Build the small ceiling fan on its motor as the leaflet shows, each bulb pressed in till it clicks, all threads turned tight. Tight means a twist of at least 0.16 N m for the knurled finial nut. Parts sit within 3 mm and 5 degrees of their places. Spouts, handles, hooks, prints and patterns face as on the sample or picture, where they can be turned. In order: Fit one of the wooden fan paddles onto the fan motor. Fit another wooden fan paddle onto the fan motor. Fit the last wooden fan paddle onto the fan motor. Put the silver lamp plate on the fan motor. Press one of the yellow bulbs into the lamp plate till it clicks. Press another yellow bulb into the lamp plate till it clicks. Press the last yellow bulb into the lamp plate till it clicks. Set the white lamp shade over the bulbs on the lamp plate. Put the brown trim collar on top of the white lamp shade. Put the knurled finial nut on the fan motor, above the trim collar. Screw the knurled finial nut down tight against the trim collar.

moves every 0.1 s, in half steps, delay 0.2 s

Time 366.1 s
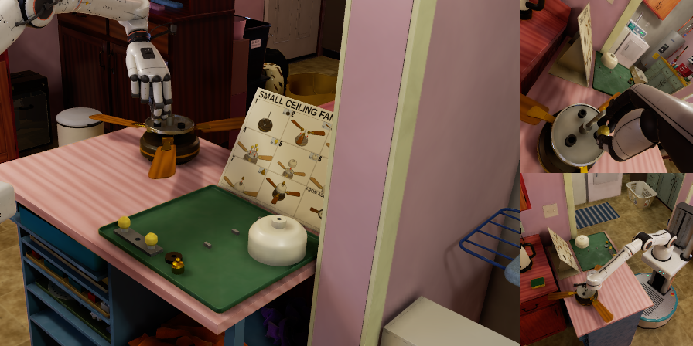C525 R441655676502600499543498410013t520551675i535586678m508585677r486561579l469560572e378572613

R500498498t500499500i500501500m500501500
Rt500499500i500502500m500502500
Rt500498500i500502500m500502500
Rt500494500i499505500m500505500r500499502l500499502
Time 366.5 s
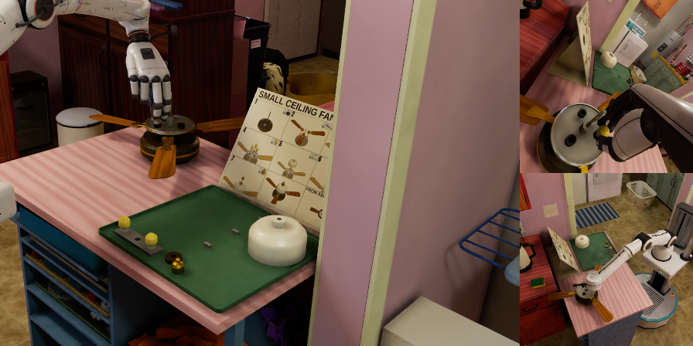C525 R441655676502600499542498409018t520548676i535588678m508587677r486561579l469560572e378572613

Rt501493500m501506500r500500505
Ri499502500r500498505l501497507
Rm501500501r500497509l501498504
Rl501498508
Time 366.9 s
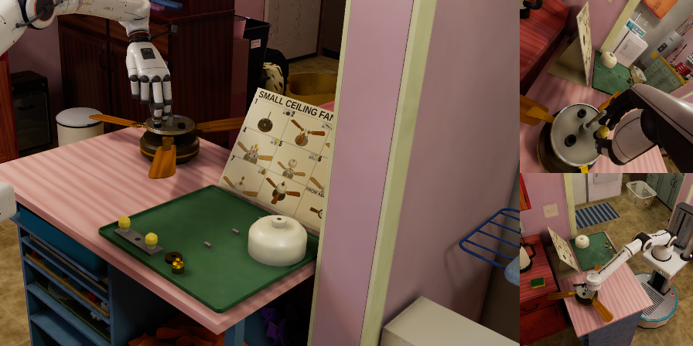C525 R441655676502600499542498409030t521542676i534593678m509593677r486560584l469558575e378572613

Rr500501505
Rt500500501r500500503l501499506
Rr500500503
hold
